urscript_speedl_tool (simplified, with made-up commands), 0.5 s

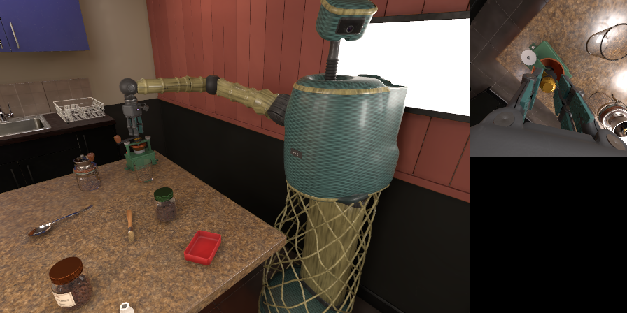R -533 434 1289, 0 100 -1, -26 -1 -97, 32. Base. Camera 637, 0 41 91, 100 0 0

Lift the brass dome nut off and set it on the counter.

speedl(in_tool([0.000, 0.001, 0.000, 0.00, 0.00, 1.91]), a=5)
rq_move(182)
set_base([0.000, 0.000, 0.000])
